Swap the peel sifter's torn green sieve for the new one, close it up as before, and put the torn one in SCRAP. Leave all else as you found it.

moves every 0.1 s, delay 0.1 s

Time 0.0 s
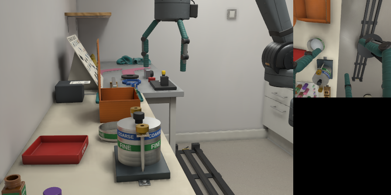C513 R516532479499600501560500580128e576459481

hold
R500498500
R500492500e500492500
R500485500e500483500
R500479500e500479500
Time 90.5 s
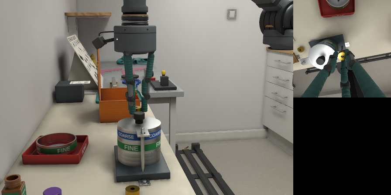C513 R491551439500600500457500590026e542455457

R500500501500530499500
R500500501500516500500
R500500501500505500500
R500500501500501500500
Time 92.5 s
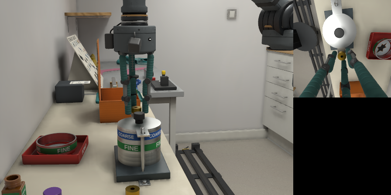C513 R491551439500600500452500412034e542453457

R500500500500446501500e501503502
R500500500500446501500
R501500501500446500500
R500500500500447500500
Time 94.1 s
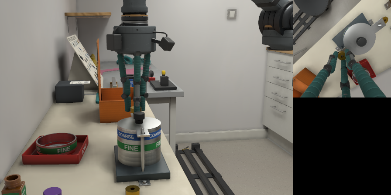C513 R491551439500600500496500400026e542454457

R500500500500553500500
R500500500499554500500
R500500500499554500500
R500500500499553499500e499504502
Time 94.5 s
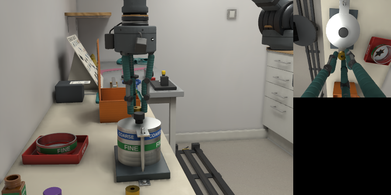C513 R491551439500600500424500435026e542453457

R500500500499554499500
R500500500500554500500
R499500500500554500500
R499500500500553500500
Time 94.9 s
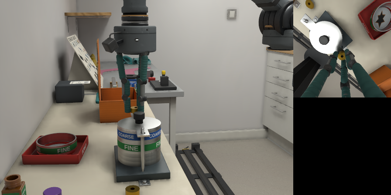C513 R491551439500600500401500511026e542454457

R499500500500554500500
R499500500499554499500e501503503
R499500500499554499500
R499500500500552500500
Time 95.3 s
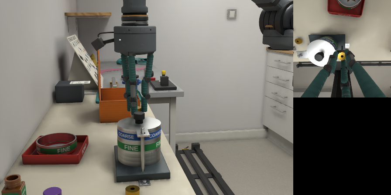C513 R491551439500600500449500586026e542455457

R499500500500542500500
R499500500500530500500
R499500500500516500500
hold
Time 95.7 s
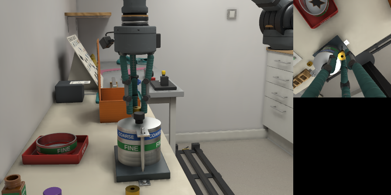C513 R491551439500600500484500599026e542454457

hold
R499500501500489500510
R499500501500475500508
R500500501500461500500
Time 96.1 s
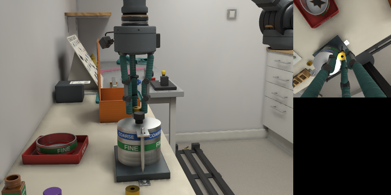C513 R491551439500600500467500594034e542454457

R501500499500451500500
R500500499500447501500
R500500500500447501500e501501501
R500500500501447500500
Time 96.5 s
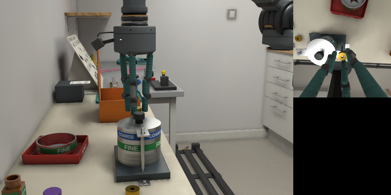C513 R491551439500600500406500535034e542454457

R500500500501446500500
R500500500500446500500
R500500500500446501500
R500500500500446501500
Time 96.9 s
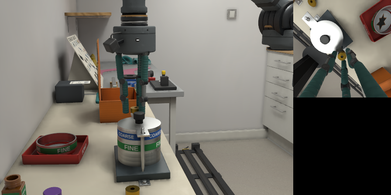C513 R491551439500600500411500455034e542454457

R500500500500446500500
R500500500500446500500e499502501
R500500500500447500500
R500500501500446501500
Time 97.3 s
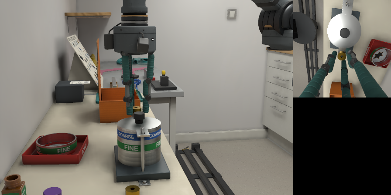C513 R491551439500600500462500407034e542454457

R500500500500447501500
R500500500501447500500
R500500500501446500500
R500501500500446500500
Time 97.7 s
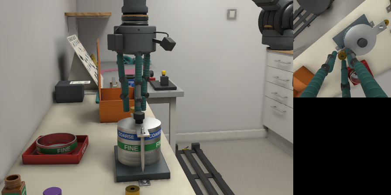C513 R491551439500600500542500409034e542453457

R500500500500448500500e501503502
R500500500500458500500
R500500500500471500487
R500500500500495500500
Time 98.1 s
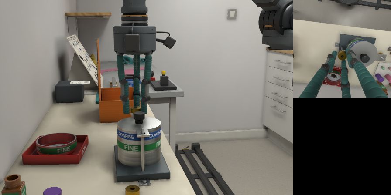C513 R491551439500600500588500452032e542454457

R500500500500519500500
R500500500500538500500
R500500500500549500500
R500500500500552500500
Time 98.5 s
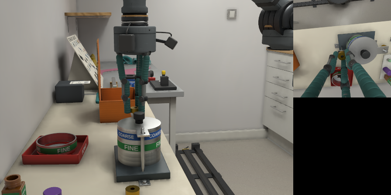C513 R491551439500600500554500416026e542453457

R500500500500553499500
R500500500500554499500e499503500
R500500500499554500500
R500500500499554500500
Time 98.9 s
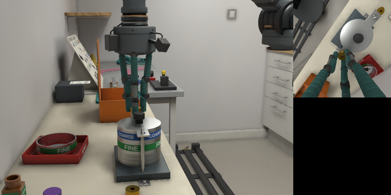C513 R491551439500600500466500406026e542454457

R500500500500553500500
R500500500500554500500
R500500500499554500500
R500500500499554499500e499504502
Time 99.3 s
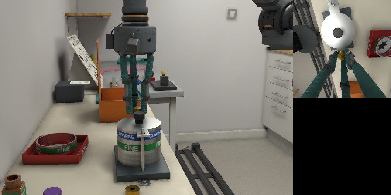C513 R491551439500600500408500460026e542453457

R499500500499554499500
R499500500500554500500
R499500500500553500500
R499500500500554500500
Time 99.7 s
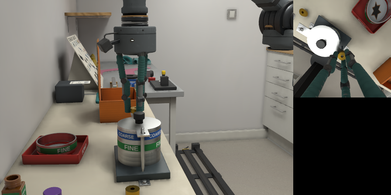C513 R491551439500600500405500531026e542454457

R499500500500554500500
R499500500500554499500e500503501
R499500500499551499500
R499500500499543500500
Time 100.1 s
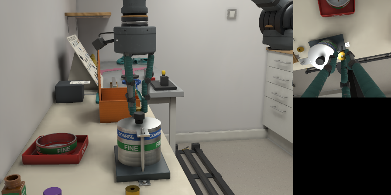C513 R491552439501600500456500590026e542455457

R499500500500531500500
R499500500500516500500
R499500501500505500500
hold
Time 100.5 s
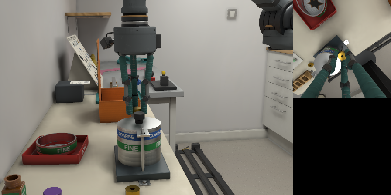C513 R491552439500600500485500599026e542455457

hold
R499500501500500500514
hold
hold
R501500500500499500500
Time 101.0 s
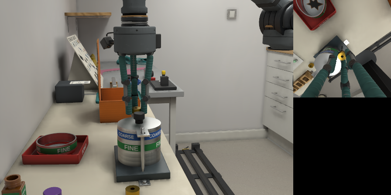C513 R491552439500600500485500599037e542455457

hold
hold
R500494499500497500506
R500483498500493500500
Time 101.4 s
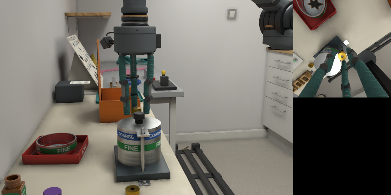C513 R491551439500600500484500599040e542454457

R500479489500482500500
R500483475500467500500
R500489463501456500500
R500495457501451500500
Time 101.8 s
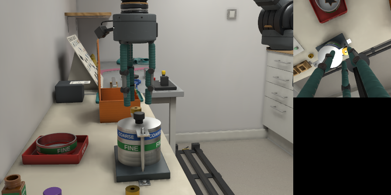C513 R491543431500600499449501586046e543452451

R500499456500449501500
R500501456500448501500e495511472
R500502456500449500500
R500503455500448500500
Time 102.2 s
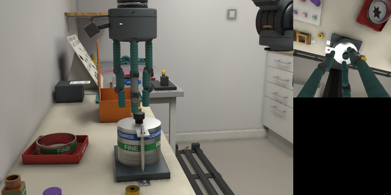C513 R491543409501600500401500515046e540456438

R500507456500448501500
R500513458500448501500
R500521463499448501500
R499530471499449500500
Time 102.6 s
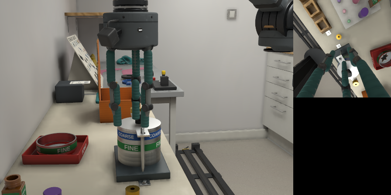C513 R491549391500600501420501440046e537462424

R499537481500449501500
R499542490499451501500
R500539496499461501500
R500530500499477501500
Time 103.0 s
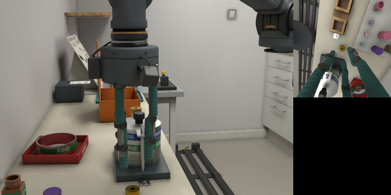C513 R490564385500600501473501404046e534471418

R500518501499490500500e498511502
R500507501e498508502
hold
hold
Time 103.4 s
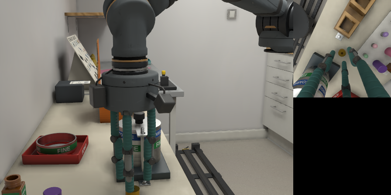C513 R490570385500600500487500401046e533474419

R500500500
R500504500500502501500
R500511501500506500500
R500515501500508500500
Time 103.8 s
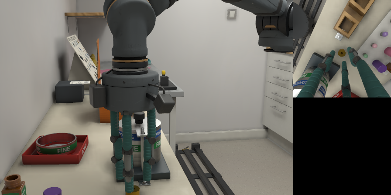C513 R490573386500600500483500401046e533475419

R499513500500506500500
R500508499500503500470
hold
R500501500
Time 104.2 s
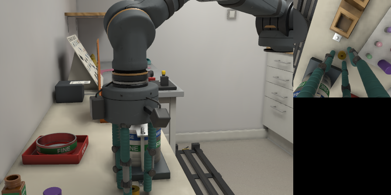C513 R490577385500600500477500403046e533478418

hold
hold
hold
hold
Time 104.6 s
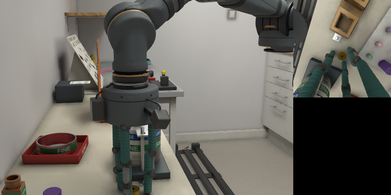C513 R490577386500600500477500403041e533478418

hold
hold
hold
R500490500500487500500
